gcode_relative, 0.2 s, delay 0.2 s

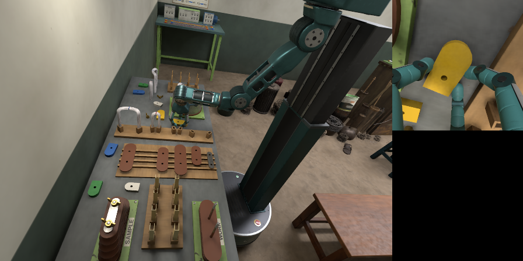R 475 -176 17, 0 0 -100, 29 96 0, 39, tips 0 -46 153, 16 9 153, -16 9 153. Base. Camera 664 661 699, -26 -73 -64, -97 21 16

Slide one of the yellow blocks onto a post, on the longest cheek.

G91 G1 X-2.3 Y33.3 Z33.6 A0.0 B-0.1 C5.6 S23.8
